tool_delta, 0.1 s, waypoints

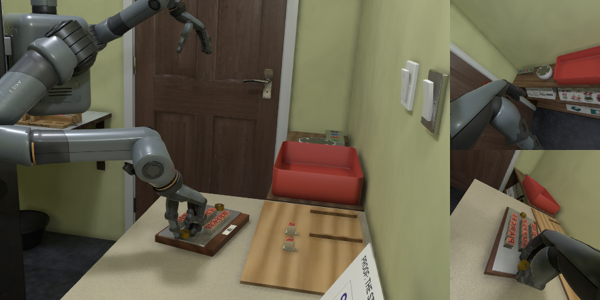R -73 468 994, 1 100 0, 71 0 70, 20, tips 16 28 124, 25 64 124, 6 65 125, -13 40 59. L -106 92 1686, 0 100 0, -83 0 -55, 96, tips 17 13 122, 29 -106 123, 6 -107 125, -18 -107 121. Camera 506, 1 26 97, 100 -5 0

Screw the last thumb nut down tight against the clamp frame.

R500499500501500438505t500498500i500503500m500503500r500500501 L502499501500500500500
